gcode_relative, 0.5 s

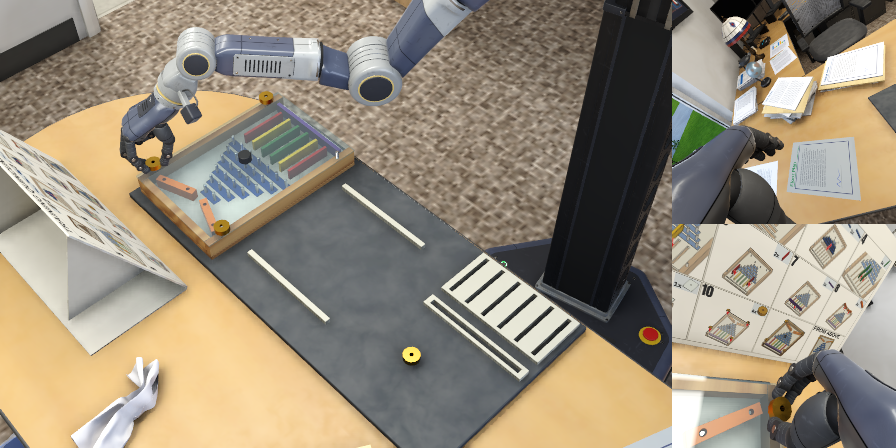R 478 -655 72, 0 0 -100, 75 -66 0, 19, tips 15 30 124, 24 63 125, 6 65 125, -10 42 56, -22 42 51. L 371 334 413, 0 0 -100, -100 0 0, 96, tips 15 12 123, 21 -106 124, 4 -106 125, -13 -107 122, -28 -104 102. Base. Camera 1179 297 1189, -52 -40 -76, -58 82 -4

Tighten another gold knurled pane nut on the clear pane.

T1 G91 G1 X0.5 Y-0.1 Z0.0 A0.0 B0.3 C-56.0 S4.3
T1 M100 (thumb) -0.1 -1.4 0.3
